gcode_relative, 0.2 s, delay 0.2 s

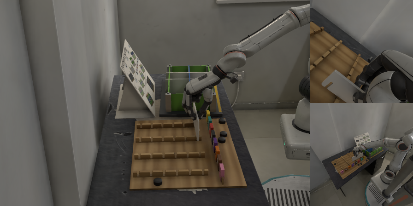R 569 191 118, 7 1 -100, 98 16 7, 1, tips 22 54 176, 34 76 178, 9 76 178, -14 57 91, -30 56 83. Base. Camera 462 1778 941, 16 -89 -43, -99 -16 -3

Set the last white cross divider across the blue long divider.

G91 G1 X-0.2 Y-0.4 Z28.4 A0.0 B0.0 C0.0 S0.0
M100 (index) -0.1 -0.9 -0.1
M100 (ring) 0.1 0.4 -2.5
M100 (little) -0.4 0.4 -1.5
